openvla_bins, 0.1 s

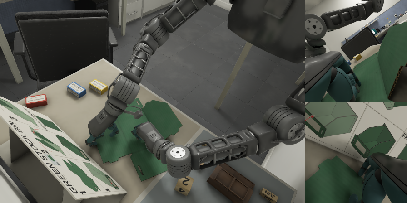R -175 141 803, -6 64 76, -83 39 -40, 31, tips 16 16 107, 16 81 110, 6 44 74, -10 40 66. L -45 126 830, -44 25 86, 45 89 -3, 0, tips 21 -44 81, 17 -50 125, 6 -43 74, -10 -40 66. Base. Camera 1503, 13 -68 -72

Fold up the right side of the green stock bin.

130 125 125 128 128 128 74 128 128 128 128 128 128 128 128 128 128 128 128 128 128 128 128 128 128 1 128 128 128 128 128 128 128 128 128 128 128 128 128 128 128
